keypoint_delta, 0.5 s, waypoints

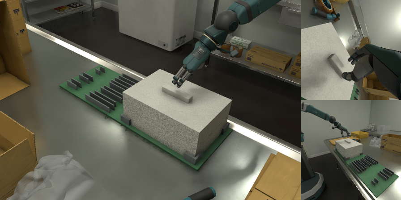R 125 524 817, -32 92 24, -63 -2 -77, 40, tips 15 20 124, 21 76 125, 5 74 125. Base. Camera 745, 1 60 80, 100 -2 0

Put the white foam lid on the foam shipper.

R568447529496500496502500503t500500500i500498500m500500500
